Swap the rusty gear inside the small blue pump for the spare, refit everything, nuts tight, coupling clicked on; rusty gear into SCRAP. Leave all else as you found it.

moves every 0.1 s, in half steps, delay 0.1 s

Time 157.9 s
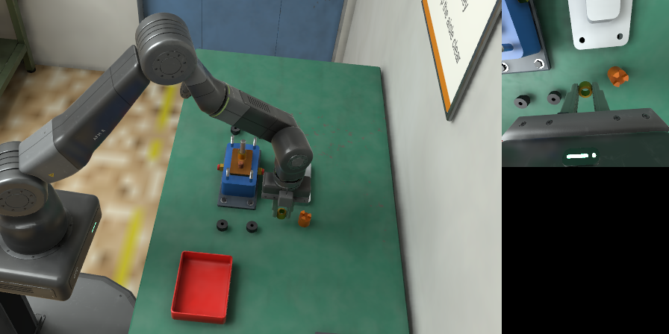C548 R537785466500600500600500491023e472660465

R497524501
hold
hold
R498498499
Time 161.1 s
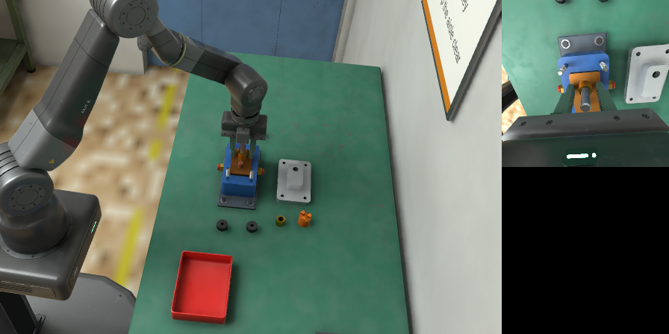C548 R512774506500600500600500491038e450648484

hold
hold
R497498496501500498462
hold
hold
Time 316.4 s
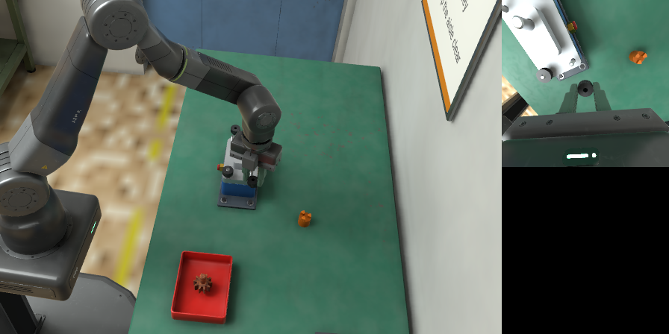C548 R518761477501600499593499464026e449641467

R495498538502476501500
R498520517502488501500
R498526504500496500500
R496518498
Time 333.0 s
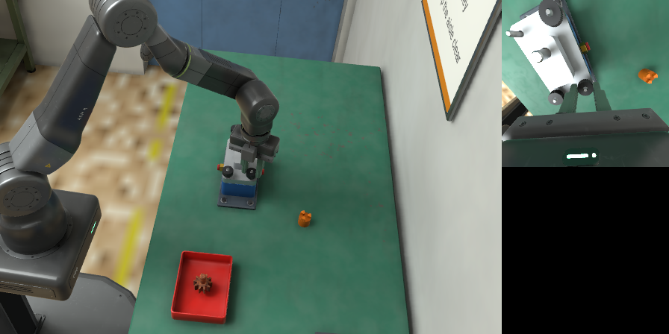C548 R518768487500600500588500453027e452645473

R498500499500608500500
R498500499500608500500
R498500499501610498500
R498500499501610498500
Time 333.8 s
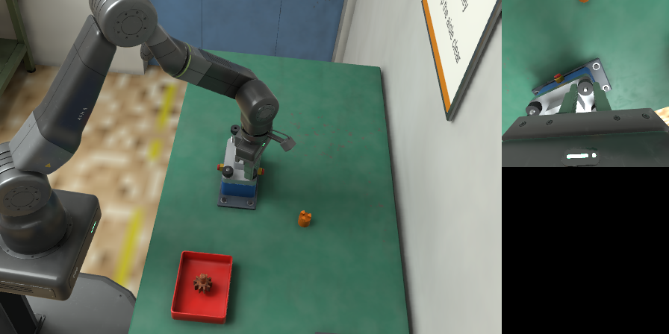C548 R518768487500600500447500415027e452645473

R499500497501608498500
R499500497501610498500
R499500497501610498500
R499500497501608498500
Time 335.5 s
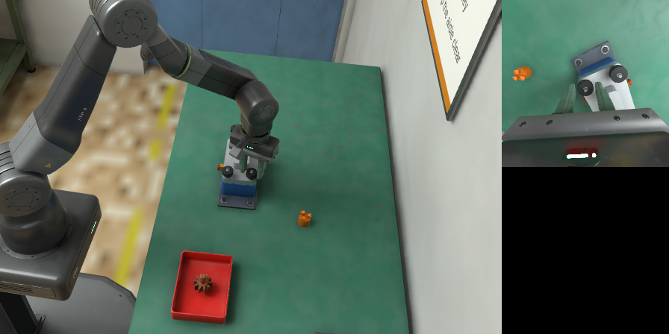C548 R518769487500600500409500542035e452645473

R496490498498406499500
R498490499498392499500
R498490499500390500500
R499490497500392500500
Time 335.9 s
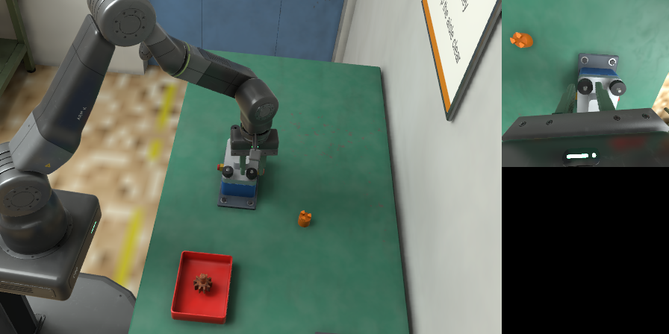C548 R518767487501600500401501483035e451645473

R497492496500392500500
R496494498500390500500
R498496499500390500500
R498498499500392500500
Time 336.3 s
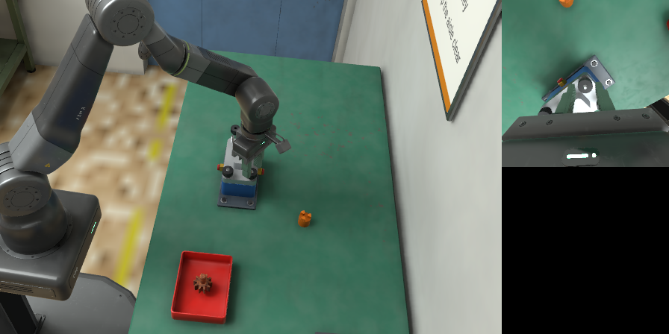C548 R518766487501600500445501416035e451644472

R498500499498392499500
R496498498498390499500
R496498498500390500500
R499498497500390500500
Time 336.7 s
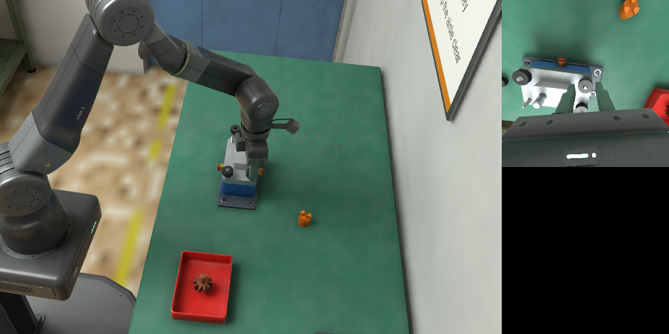C548 R518766487501600500524500403035e451644472

R499498497498392499500
R496498498498392499500
R496498498500390500500
R498498499500390500500
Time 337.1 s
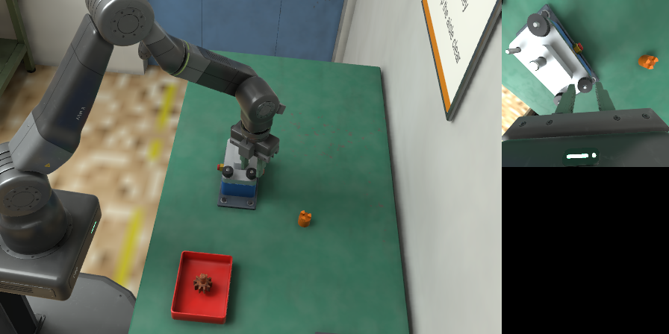C548 R518766487501600500588499452035e451644472

R498500499500392500500
R498502499498392499500
R498504499498390499500
R496506498500390500500
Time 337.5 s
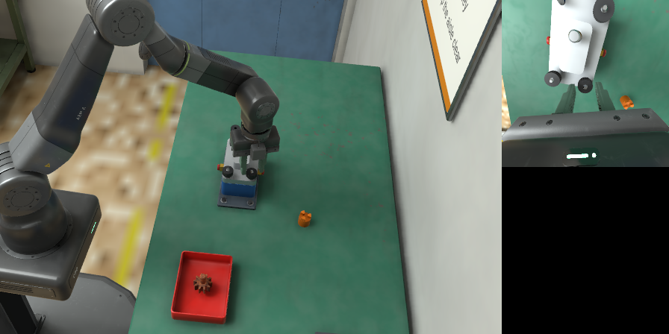C548 R518766487500600500595500532035e451644473

R496506498500390500500
R499506497500392500500
R498506499500408500500
R498502499500450500500
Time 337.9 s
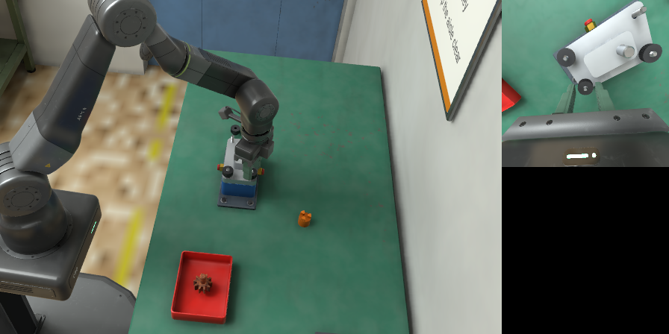C548 R518768487500600500541500591035e452645473

hold
hold
R496498498500500500466
hold
hold
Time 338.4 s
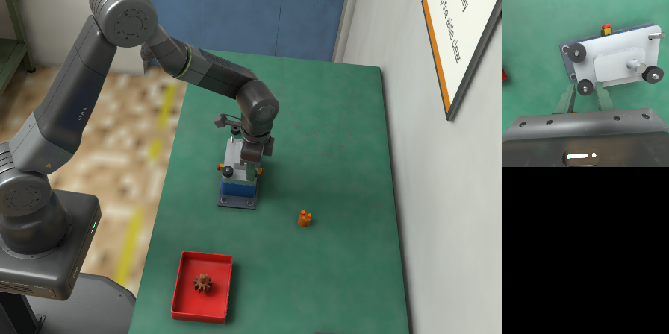C548 R518768487500600500520500598035e452645473

hold
hold
hold
R499498497501504498500
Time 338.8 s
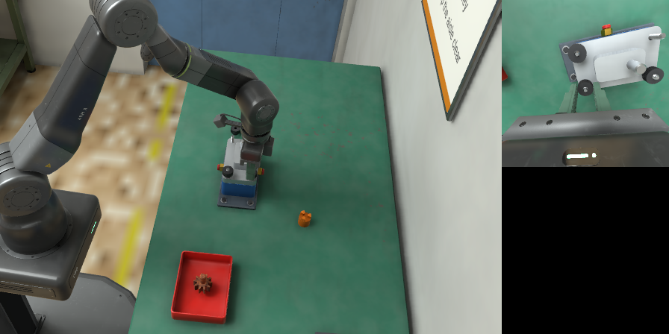C548 R518768487500600500520500598027e452645473

R499498497501538498500
R499498497500580500500
R496498498500602500500
R496498498501608498500
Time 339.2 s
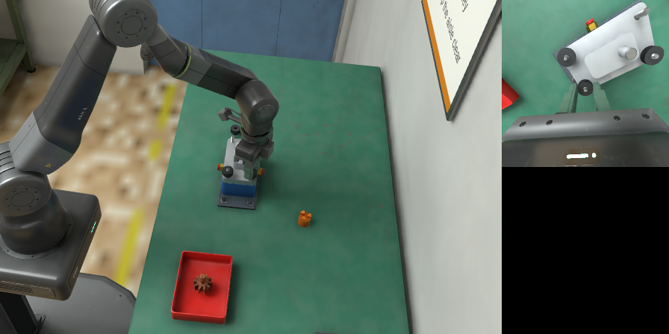C548 R518768487500600500556500583027e452645473

R496498498501610498500
R497498496501610498500
R497498496503610499500
R497498496503610499500
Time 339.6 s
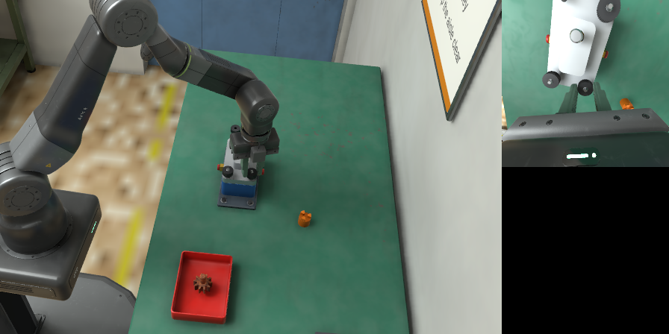C548 R518769487500600500599500515027e452645473

R497498496501608498500
R497498496500608500500
R496498498500610500500
R496498498500610500500
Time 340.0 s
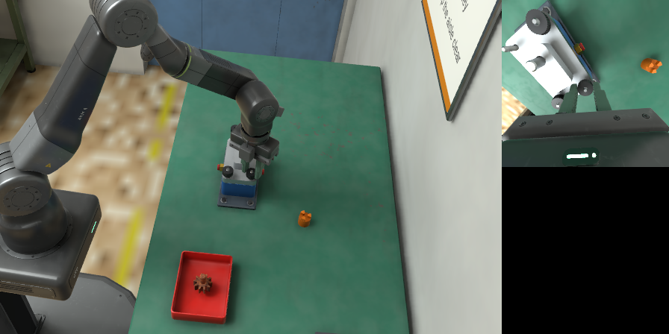C548 R518769487500600500578500438027e452645473

R496498498500610500500
R498498499500610500500
R499498497500610500500
R499498497500610500500
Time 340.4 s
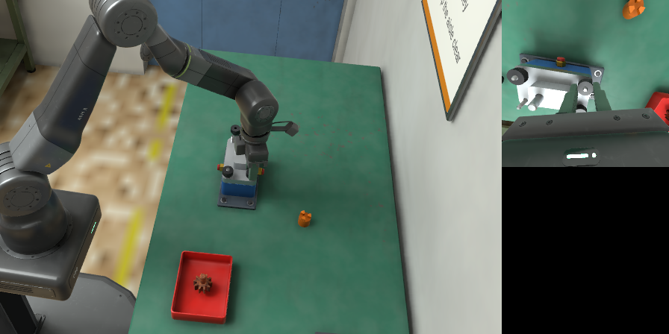C548 R517769487500600500508500400027e452645473

R499498497501610498500
R499498497501610498500
R499498497500610500500
R499498497500610500500
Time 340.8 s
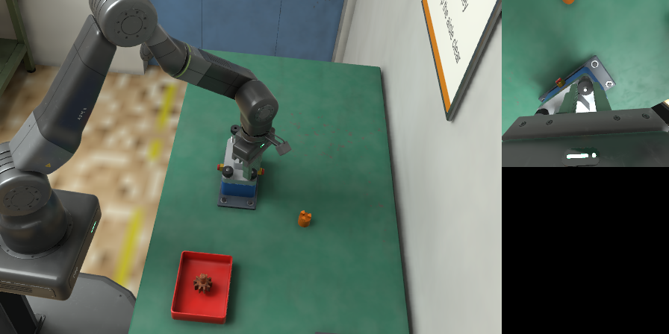C548 R517769487500600500432500427027e452645473

R499498497501610498500
R497498496501610498500
R497498496501608498500
R497498496500606500500
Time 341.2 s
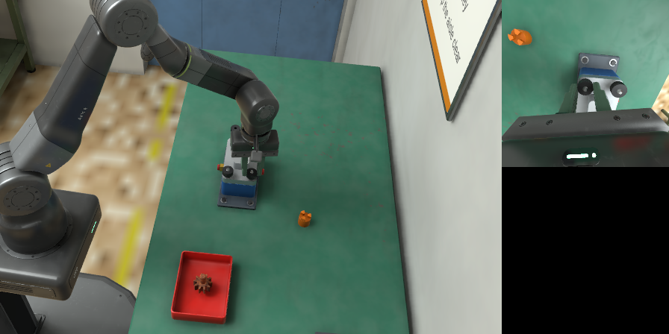C548 R518769487500600500400500501027e452645473

R497498496500572500500
R497498496500530500500
hold
hold
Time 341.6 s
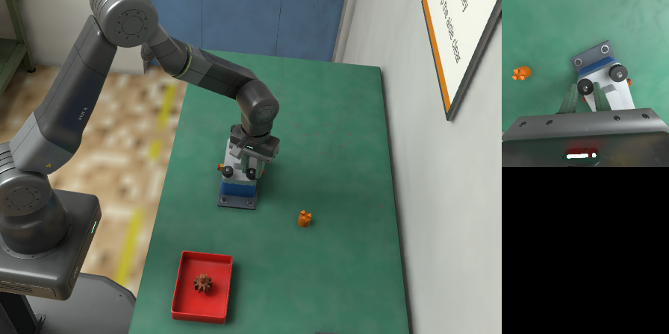C548 R518769487500600500410500543027e452645473

R495498496500498500510
R495498496500498500508
hold
hold
R498498499500496500500
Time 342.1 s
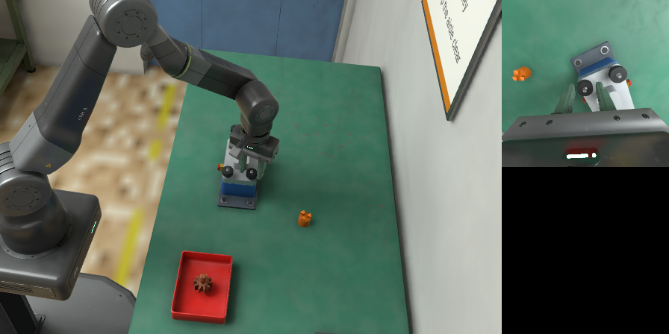C548 R518769486500600500409500542037e452645473

R498496499500462500500
R498492499500416500500
R498490499500392500500
R498490499500386500500
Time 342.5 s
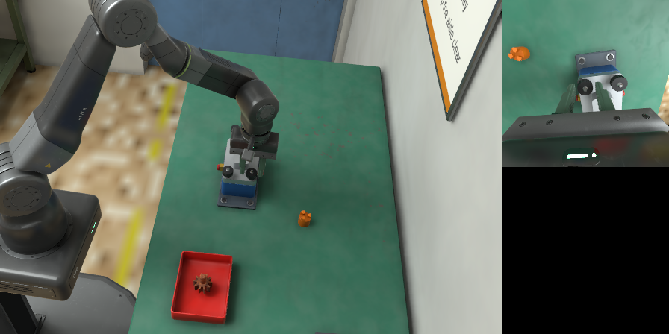C548 R518768487500600500400500502035e452645473

R497490496500386500500
R497490496500386500500
R498492499500386500500
R498496499500388500500
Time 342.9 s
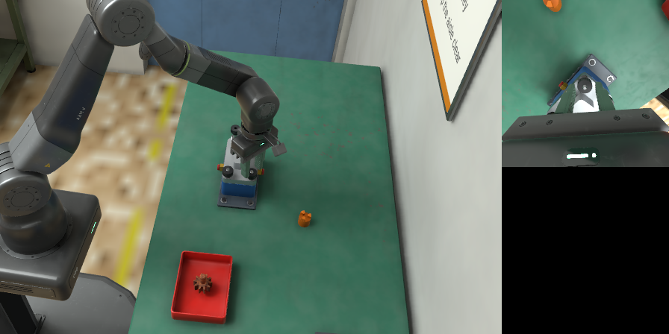C548 R518766486500600500433500426035e451644472

R498498499500388500500
R498498499500386500500
R498498499500386500500
R496498498500386500500
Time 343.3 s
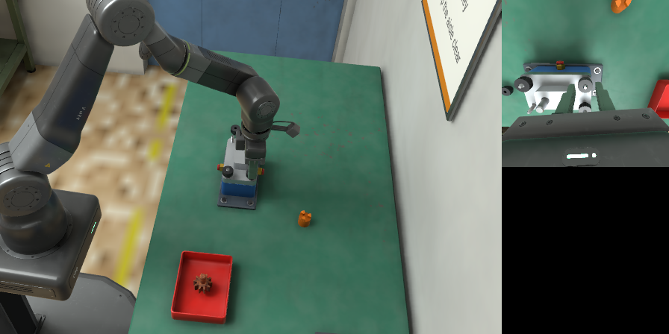C548 R518766487500600500512500401035e451644473

R496498498500386500500
R498498499500386500500
R498498499500386500500
R497498496500388500500
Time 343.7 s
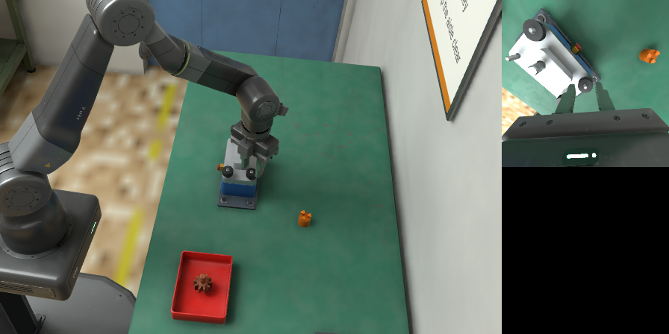C548 R518766487500600500583500444035e451644473

R497500496501388498500
R498504499501386498500
R498506499500386500500
R498506499498386499500
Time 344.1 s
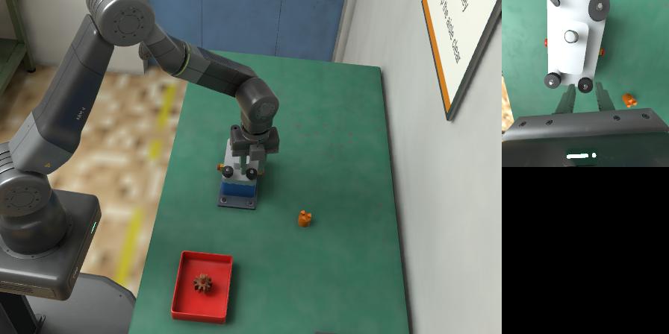C548 R518767487500600500596500526035e451644472

R496506498498386499500
R496506498500390500500
R498504499500426500500
R499500497500470500500
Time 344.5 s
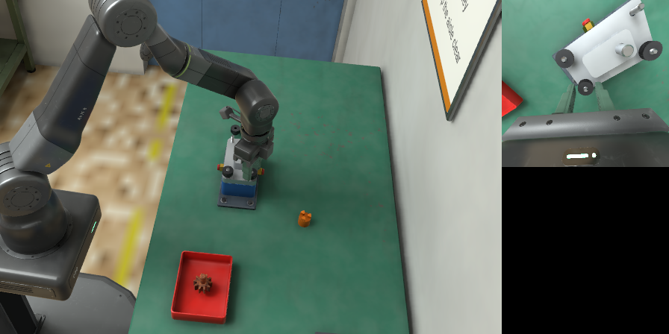C548 R518768487500600500547500588035e452645473

hold
R496498498
hold
hold
R498498499500500500466
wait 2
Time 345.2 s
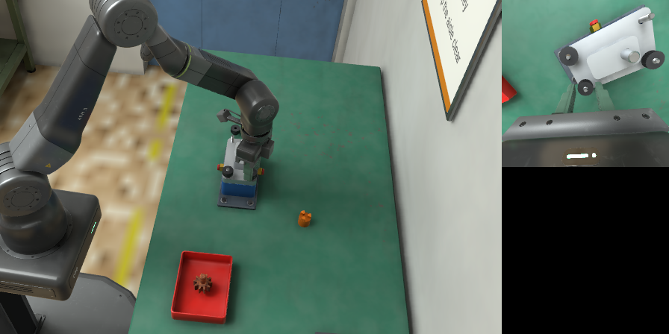C548 R518769487500600500542500591035e452645473

hold
hold
hold
R497498496501516498500
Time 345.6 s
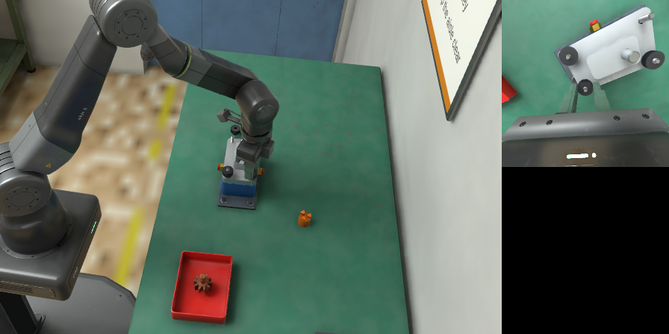C548 R518769487500600500542500591027e452645473

R496498498501558498500
R496498498500592500500
R496498498502604501500
R496498498502604501500
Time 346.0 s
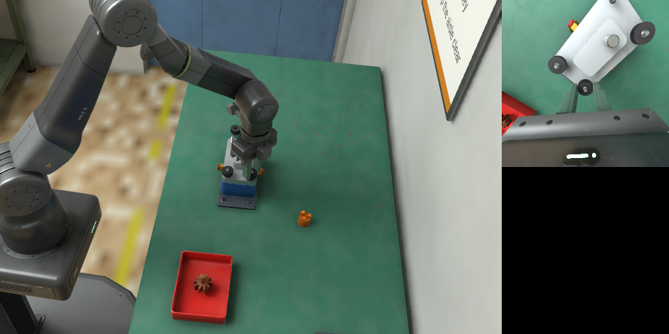C548 R518769487500600500579500561027e452645473

R496498498500604500500
R496498498500606500500
R496498498501606498500
R496498498501606498500
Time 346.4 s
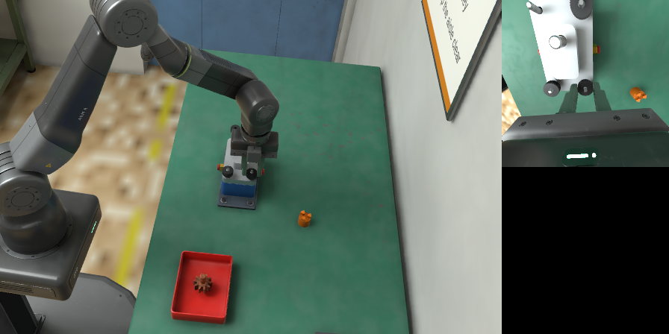C548 R518769487500600500599500486027e452645473

R496498498500606500500
R496498498500604500500
R496498498500604500500
R496498498501606498500
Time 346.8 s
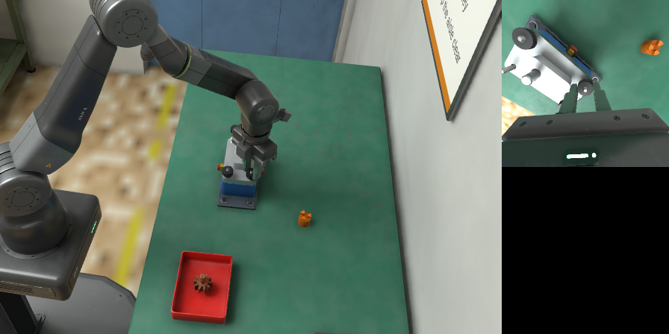C548 R518769487500600500560500420027e452645473

R496498498501606498500
R496498498502606501500
R496498498502606501500
R498498499502606501500
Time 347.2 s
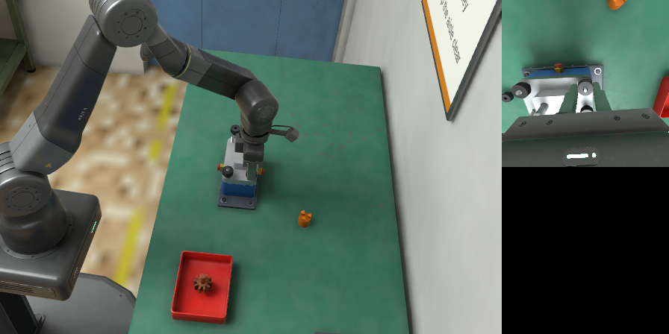C548 R518769487500600500485500401026e452645473

R498498499502606501500
R496498498500596500500
R496498498501568498500
R496498498501546498500
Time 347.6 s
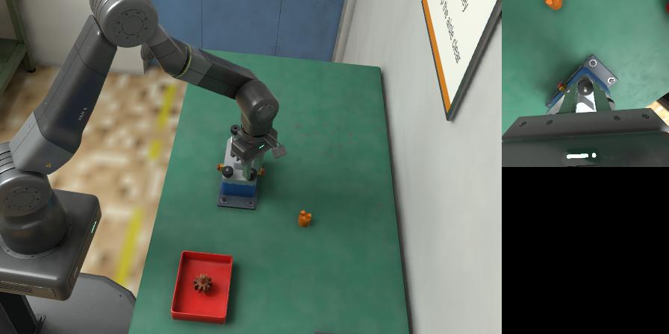C548 R518769487500600500423500437026e452645473

R496498498500538500500
R496498498502538501500
R496498498503538499500
R496498498501538498500
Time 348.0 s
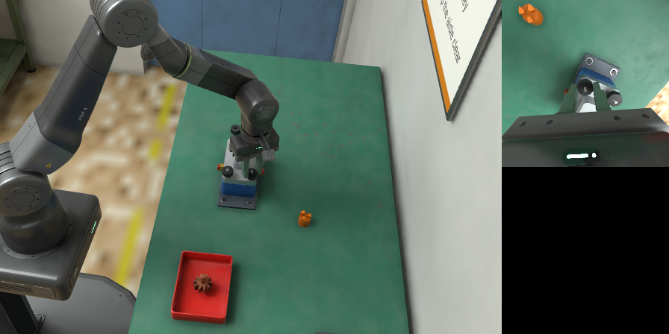C548 R518769487500600500407500462026e452645473

R497498496500536500500
R496498498500536500500
R496498498500538500500
R496498498500536500500
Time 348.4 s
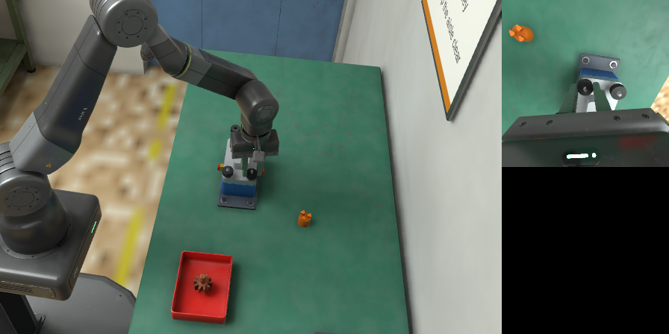C548 R518769487500600500401500488027e452645473

R497498496500528500500
R497498496500520500500
R498498499500496500500
hold
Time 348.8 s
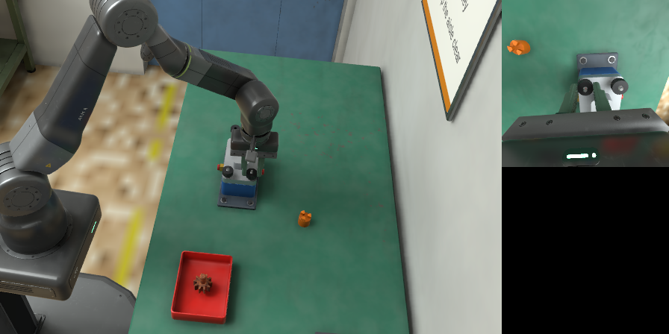C548 R518769487500600500400500504027e452645473

hold
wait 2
R498498499500514500500
R498498499500526500500
R498498499500522500500
